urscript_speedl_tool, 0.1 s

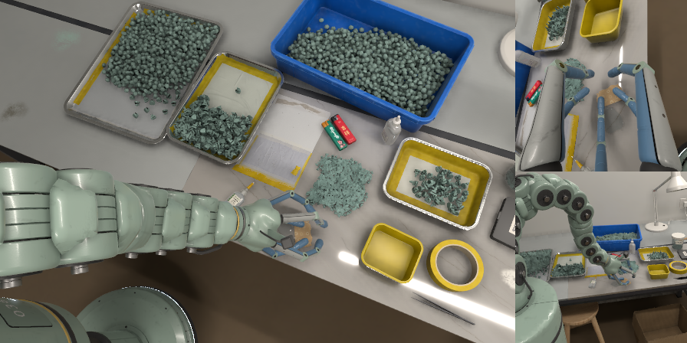R 48 779 183, 67 73 11, -72 68 -12, 49, tips 0 -31 191, 30 -10 191, 18 25 191, -18 25 191, -29 -10 192. Camera 808, -8 92 38, 100 8 0

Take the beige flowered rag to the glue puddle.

speedl(in_tool([-0.021, 0.016, -0.014, 0.00, 0.00, 0.00]), a=5)
rq_move(182)
set_thumb([0.000, 0.000, 0.000])
set_index([0.000, 0.000, 0.000])
set_middle([0.000, 0.000, 0.000])
set_ring([0.000, 0.000, 0.000])
set_little([0.000, 0.000, 0.000])
